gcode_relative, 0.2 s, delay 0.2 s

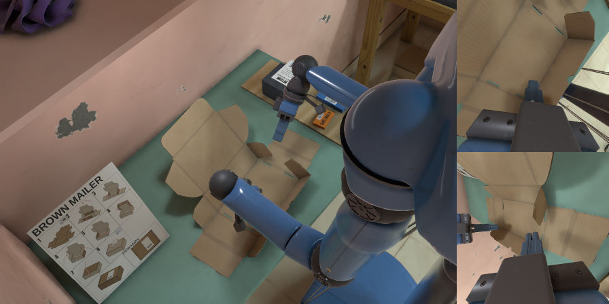R 473 -121 122, 3 59 -81, 29 -77 -56, 2. L 417 92 82, -8 -38 -92, -90 -38 23, 0. Base. Camera 23 555 1195, 41 -41 -81, -80 -60 -10

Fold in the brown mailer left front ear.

T1 G91 G1 X-4.3 Y40.8 Z-6.6 A-6.2 B-6.9 C18.4 S40.0
T2 G91 G1 X-37.6 Y32.3 Z-0.6 A-4.4 B9.5 C15.4 S0.0
